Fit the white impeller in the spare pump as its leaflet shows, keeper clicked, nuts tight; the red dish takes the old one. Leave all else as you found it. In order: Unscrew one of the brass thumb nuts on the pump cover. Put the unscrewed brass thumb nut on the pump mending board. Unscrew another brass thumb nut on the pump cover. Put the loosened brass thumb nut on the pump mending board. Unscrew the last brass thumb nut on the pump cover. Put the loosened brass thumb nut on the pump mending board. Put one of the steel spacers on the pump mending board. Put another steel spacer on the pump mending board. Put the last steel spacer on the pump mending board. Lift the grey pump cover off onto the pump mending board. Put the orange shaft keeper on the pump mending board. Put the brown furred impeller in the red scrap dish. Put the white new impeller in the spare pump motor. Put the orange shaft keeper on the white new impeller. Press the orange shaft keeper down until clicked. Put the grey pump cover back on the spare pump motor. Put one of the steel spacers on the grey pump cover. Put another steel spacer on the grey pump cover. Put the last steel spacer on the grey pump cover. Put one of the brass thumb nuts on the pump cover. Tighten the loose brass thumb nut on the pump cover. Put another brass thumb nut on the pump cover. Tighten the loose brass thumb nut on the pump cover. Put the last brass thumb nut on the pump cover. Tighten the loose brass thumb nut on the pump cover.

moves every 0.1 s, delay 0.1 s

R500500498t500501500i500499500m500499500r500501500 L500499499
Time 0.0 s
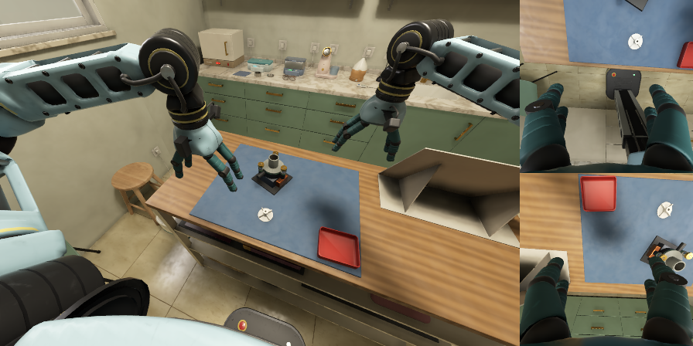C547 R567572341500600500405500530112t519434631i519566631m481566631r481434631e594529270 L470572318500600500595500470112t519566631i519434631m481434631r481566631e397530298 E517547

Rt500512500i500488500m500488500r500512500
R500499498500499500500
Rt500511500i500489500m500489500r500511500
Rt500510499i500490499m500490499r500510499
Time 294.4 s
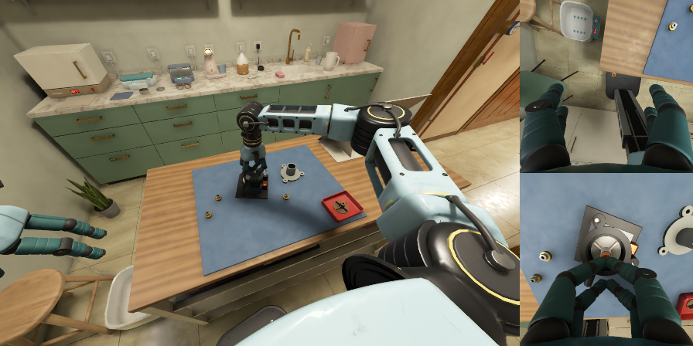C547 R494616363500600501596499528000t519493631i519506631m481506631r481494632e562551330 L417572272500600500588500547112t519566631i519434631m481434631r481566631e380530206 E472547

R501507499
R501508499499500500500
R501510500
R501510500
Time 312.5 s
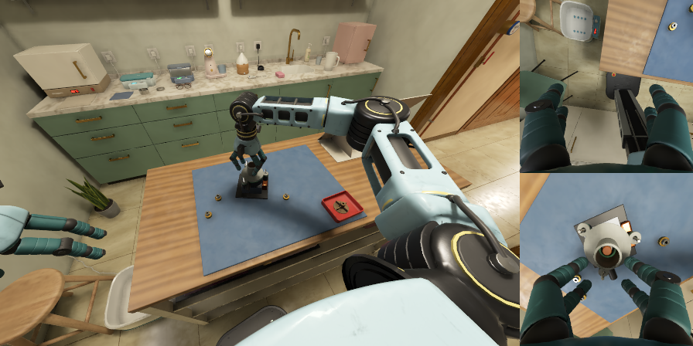C547 R488608362500600500590500455048t519468631i519532631m481531631r481470631e558548330 L417572272500600500588500547112t519566631i519434631m481434631r481566631e380530206 E472547

R465502487500529500500e468496502
R459507485500536500500e463499501
R456511484500540500500
R455515483500541501500
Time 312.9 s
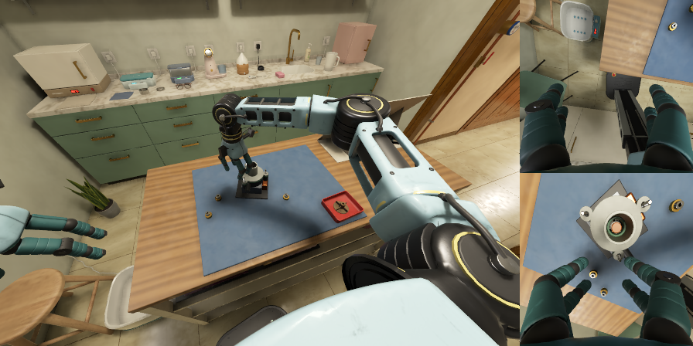C547 R475610358501600500567500426048t519468631i519532631m481532631r481469631e547547331 L417572272500600500588500547112t519566631i519434631m481434631r481566631e380530206 E472547

R456519484500541501500
R458523485500538501500r500499500
R462527486500534501500
R469530487500526501500
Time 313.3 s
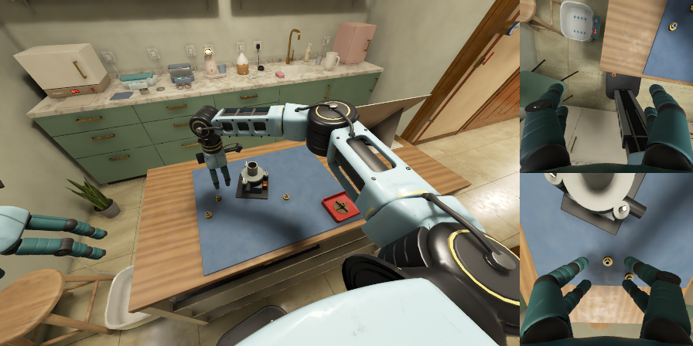C547 R461618353500600499528499404048t519468631i519532631m481532631r481469631e533551329 L417572272500600500588500547112t519566631i519434631m481434631r481566631e380530206 E472547

R478530490501517501500
R487527493501509500500
R494520496
R497513498
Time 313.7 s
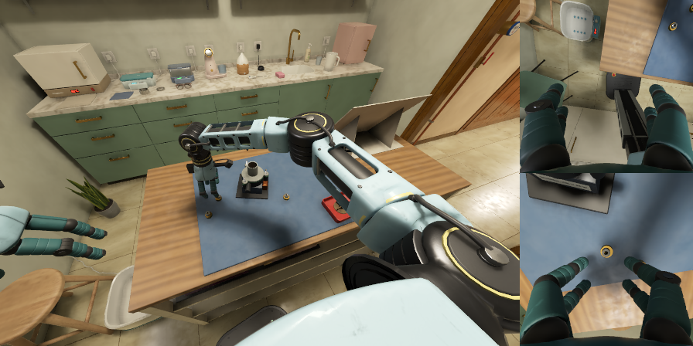C547 R455627350501600500513500401048t519468631i519532631m481532631r481469631e526556327 L417572272500600500588500547112t519566631i519434631m481434631r481566631e380530206 E472547

R499508499500500501500
R500505499
hold
hold
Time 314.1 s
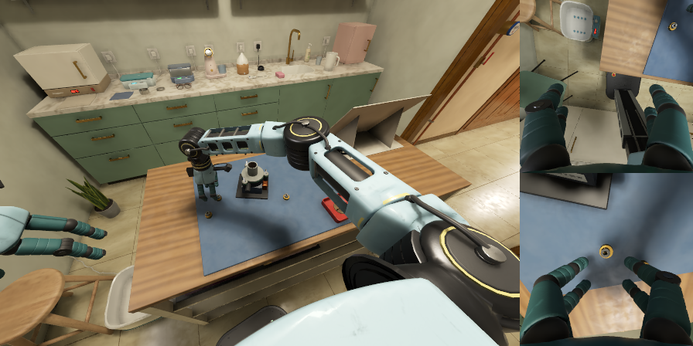C547 R454629350500600500512500401048t519468631i519532631m481532631r481469631e525557327 L417572272500600500588500547112t519566631i519434631m481434631r481566631e380530206 E472547

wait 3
R502499500
R503500500
hold
hold
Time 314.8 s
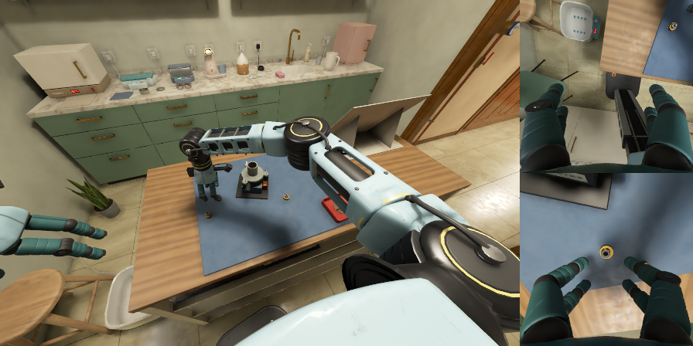C547 R454629350500600500513500401048t519468631i519532631m481532631r481469631e526557327 L417572272500600500588500547112t519566631i519434631m481434631r481566631e380530206 E472547

hold
R501499499
hold
Rt500506500i500494500m500494500r500505501
Rt500503499i500496499m500496499r500504500
R501499499500499500500t500512497i500481495m500481495r500518496
Rt500505500i500495500m500495500r500505500
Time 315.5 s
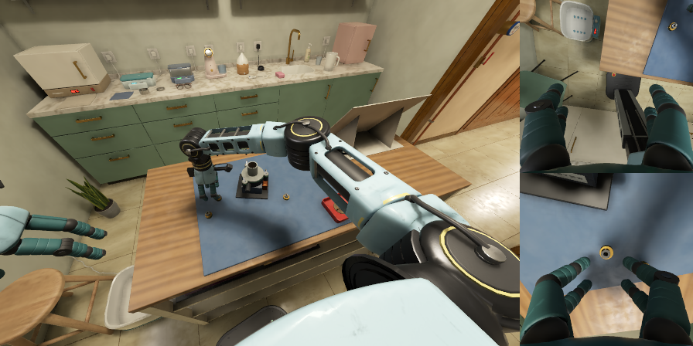C547 R454629350500600500513500401040t519472631i519528631m481528631r481472631e526557327 L417572272500600500588500547112t519566631i519434631m481434631r481566631e380530206 E472547

Ri500496501m500497501r500504501
Rt500499501i500501501m500501501r500500501
Rt500512496i500482494m500482494r500519494
Rt500502500i500499500m500499500r500501500
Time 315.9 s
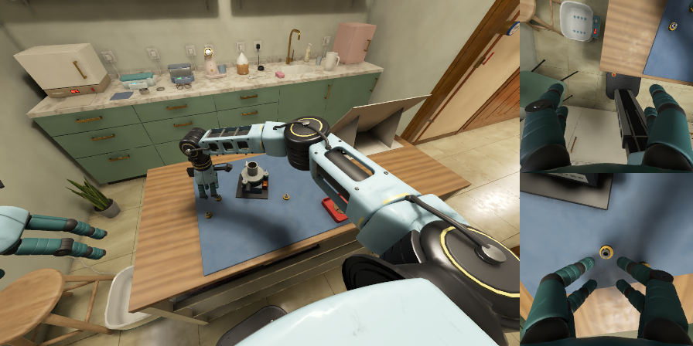C547 R454629350500600500513500401024t519479630i519519630m481519630r481481630e525557327 L417572272500600500588500547112t519566631i519434631m481434631r481566631e380530206 E472547

Rt500509498i500487496m500488496r500513496
Rt500495502i500508503m500508503r500491503
hold
R502501499500498500500t500496502i500507503m500507503r500493503
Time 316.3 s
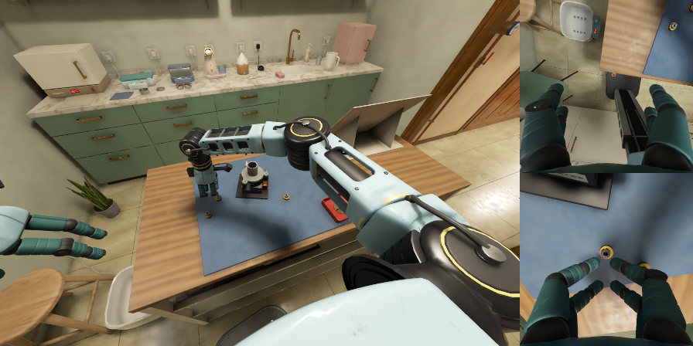C547 R454629350500600500513500401019t519481630i519516630m481517630r481484630e525557327 L417572272500600500588500547112t519566631i519434631m481434631r481566631e380530206 E472547

R502503499500494500500r500497501
R502506498500488500500
R502508498501482501500t500501500
R503512497501481501500
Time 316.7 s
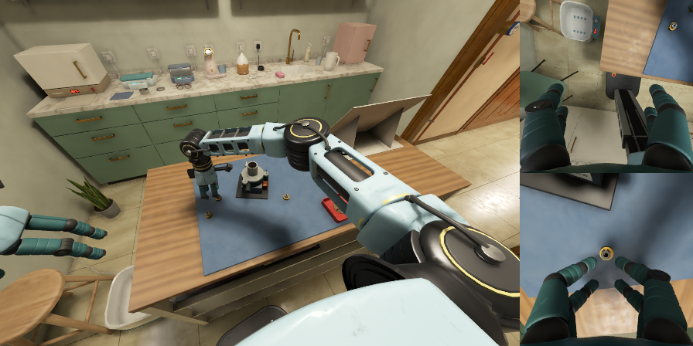C547 R454631350500600500524500403023t519480631i519520631m481520631r481481631e525558327 L417572272500600500588500547112t519566631i519434631m481434631r481566631e380530206 E472547

R504517498500485500500
R503519498500491500500
R501515499
R500509499
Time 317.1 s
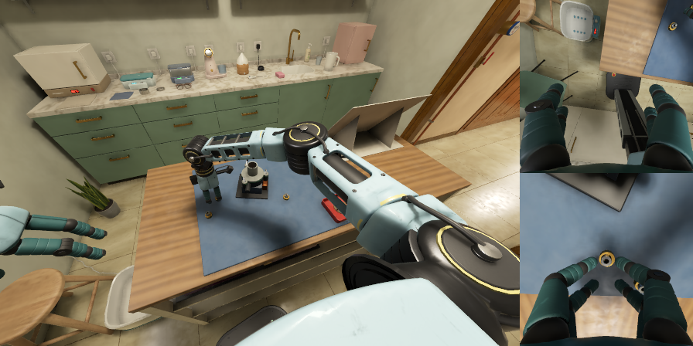C547 R455637349500600500538500407023t519480631i519520631m481520631r481481631e525561326 L417572272500600500588500547112t519566631i519434631m481434631r481566631e380530206 E472547

hold
hold
hold
R501499499500499500500t500505500i500495500m500495500r500505500
hold
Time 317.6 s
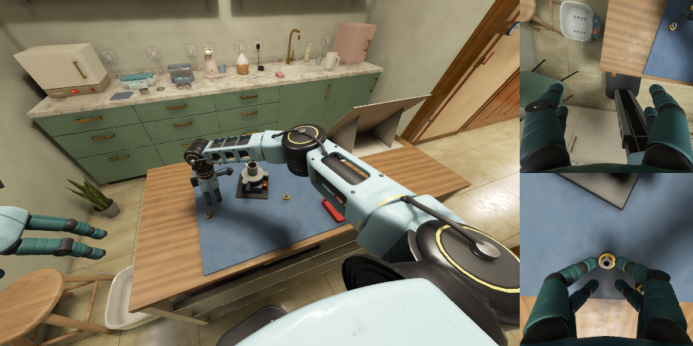C547 R455638349500600500538500407022t519481631i519519631m481519631r481481631e525561326 L417572272500600500588500547112t519566631i519434631m481434631r481566631e380530206 E472547

Rt500505500i500494500m500495500r500505500
Rt500505500i500501500m500495500r500505500
Rt500500499m500495500r500505500
Rt500499500i500501499m500495500r500505500
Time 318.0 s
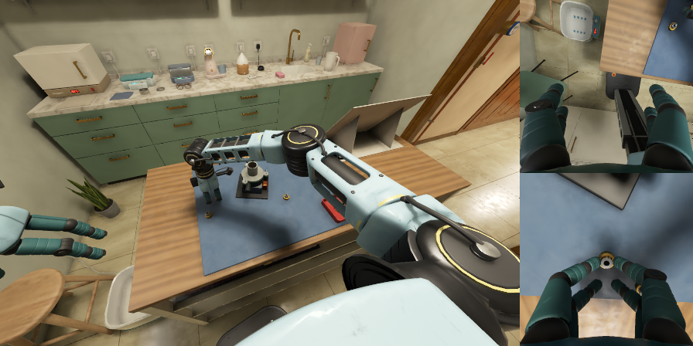C547 R455638350500600500539500408016t519486631i519518632m481513631r481487631e525561326 L417572272500600500588500547112t519566631i519434631m481434631r481566631e380530206 E472547

Rm500495500r500505500
Rm500495500r500505500
Rm500495500r500505500
Rm500495500r500504500
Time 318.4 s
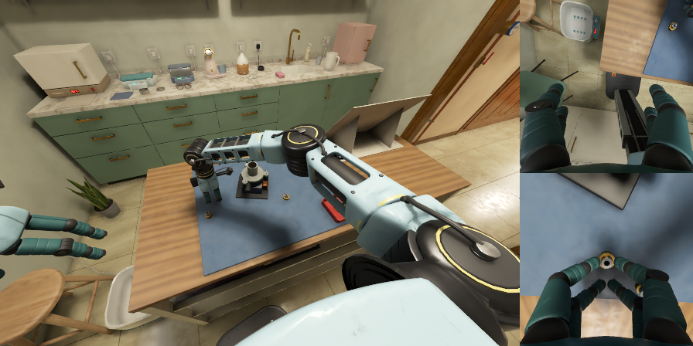C547 R455638349500600500539500408017t519484631i519518631m481508631r481493631e525561326 L417572272500600500588500547112t519566631i519434631m481434631r481566631e380530206 E472547

Rt500504499i500496499m500497498r500504498
Rt500506498i500492497m500493496r500507496
hold
Rt500505498i500493498m500492497r500507497
Rm500493497r500507497
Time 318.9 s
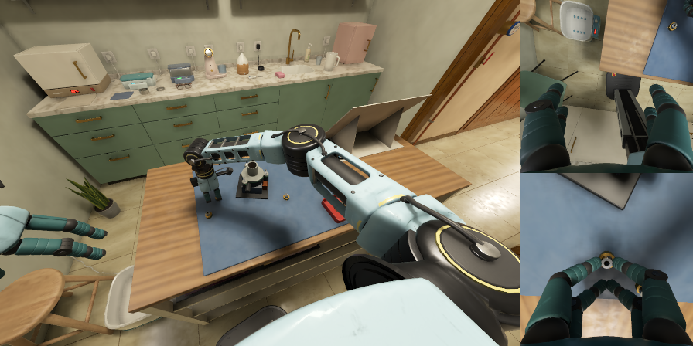C547 R455638349500600500539500408012t519487631i519515630m481506630r481494630e525561326 L417572272500600500588500547112t519566631i519434631m481434631r481566631e380530206 E472547

hold
R502495499
R502489499500501500500
R503478501500502500500
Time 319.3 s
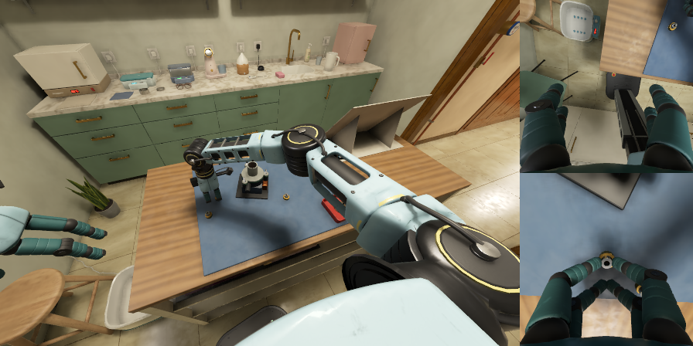C547 R455637349500600500539500408011t519487630i519515630m481506630r481494631e525561326 L417572272500600500588500547112t519566631i519434631m481434631r481566631e380530206 E472547

R505469504500504500500
R510460511500510500500
R516456518500519500500
R522457525500528500500
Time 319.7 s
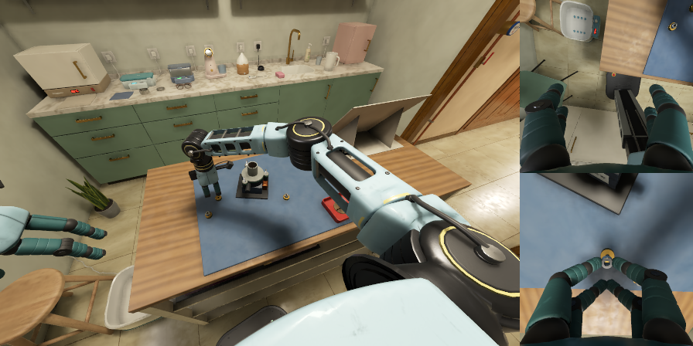C547 R456627352500600500532500405011t519487630i519515630m481506630r481494631e529555328 L417572272500600500588500547112t519566631i519434631m481434631r481566631e380530206 E472547

R526461530500535500500
R529467534500540500500
R531471536500542500500
R532476537500543500500
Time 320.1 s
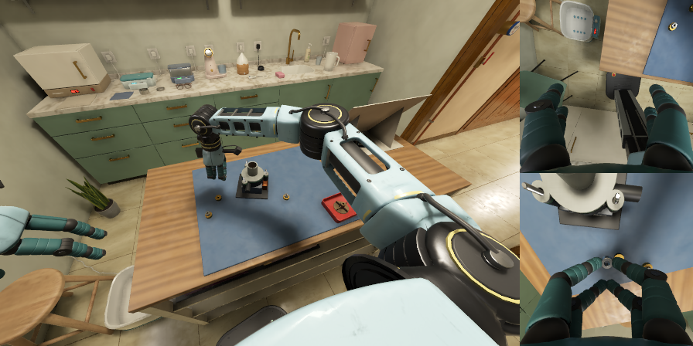C547 R464614362500600500492500400011t519487630i519515630m481506630r481494631e535550330 L417572272500600500588500547112t519566631i519434631m481434631r481566631e380530206 E472547

R533480536500543500500
R534484534500541500500
R533488532500538500500
R530492528500531500500
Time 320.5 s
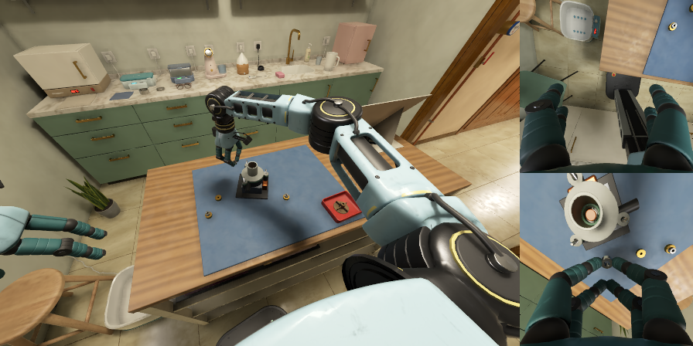C547 R475608374500600500446500416011t519487630i519515630m481506630r481494631e539548330 L417572272500600500588500547112t519566631i519434631m481434631r481566631e380530206 E472547

R525497523500523500500
R518501516500514499500
R512504510
R506505504
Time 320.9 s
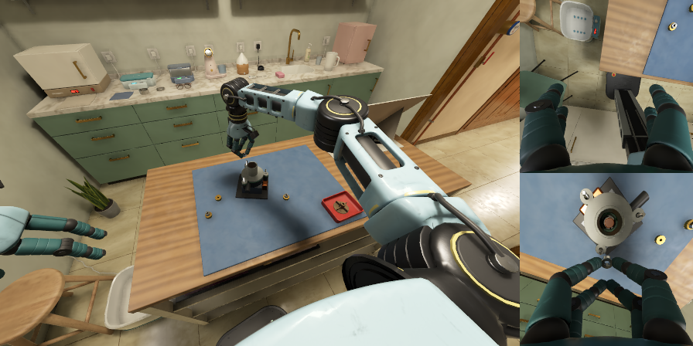C547 R483607382500600500426500433011t519487630i519515630m481506630r481494631e540548330 L417572272500600500588500547112t519566631i519434631m481434631r481566631e380530206 E472547

R502504501501501500500
R501502500
hold
R501500499
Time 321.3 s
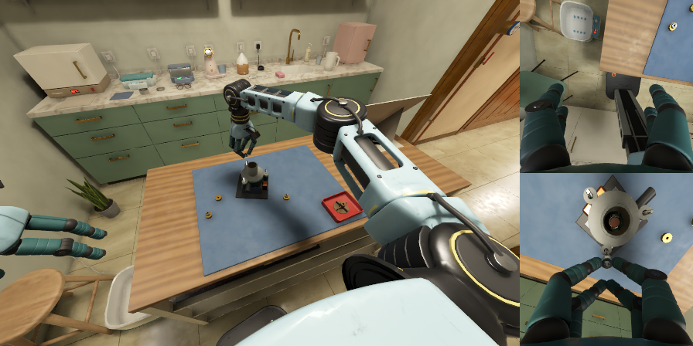C547 R484608383500600500425500434011t519487630i519515630m481506630r481494631e540549330 L417572272500600500588500547112t519566631i519434631m481434631r481566631e380530206 E472547

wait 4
R500499498
hold
hold
hold
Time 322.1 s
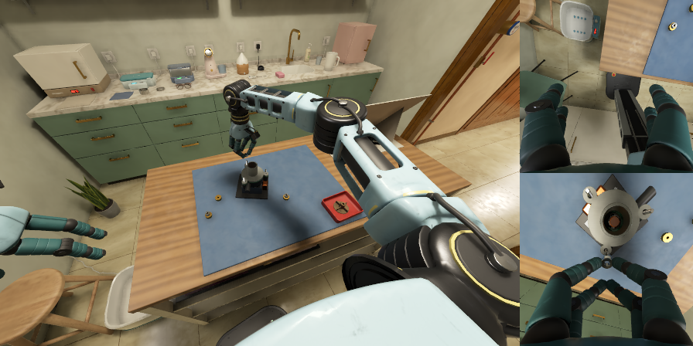C547 R483608382500600501425500434011t519487630i519515630m481506630r481494631e540549330 L417572272500600500588500547112t519566631i519434631m481434631r481566631e380530206 E472547

R501504499
R501508499
R501513499
R501516499
R501514499
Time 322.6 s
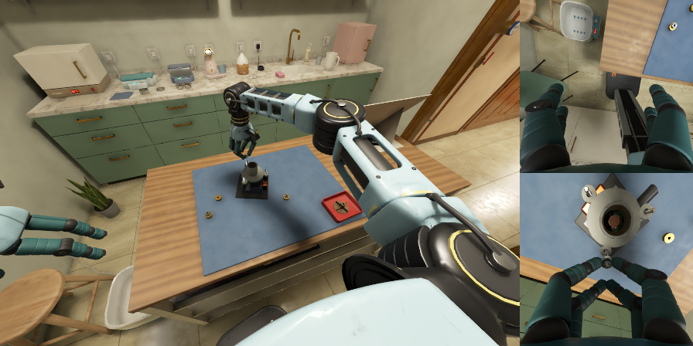C547 R483611383500600501425500434011t519487630i519515630m481506630r481494631e540550330 L417572272500600500588500547112t519566631i519434631m481434631r481566631e380530206 E472547

R501510499
R501507499
R501506499
R501508499
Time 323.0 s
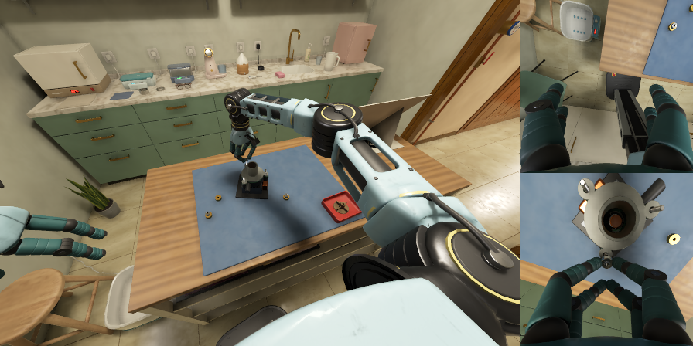C547 R483615383500600500425500434011t519487630i519515630m481506630r481494631e540552330 L417572272500600500588500547112t519566631i519434631m481434631r481566631e380530206 E472547

R501509499
R501511499
R501510498
R501509498i500493498
